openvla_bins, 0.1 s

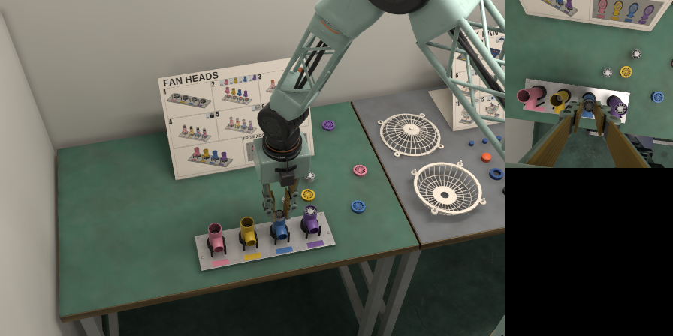R 70 109 1543, 1 66 75, 98 -17 13, 28. Base. Camera 2144, -1 -66 -75

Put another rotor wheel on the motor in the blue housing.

128 128 128 128 128 128 76 128 128 128
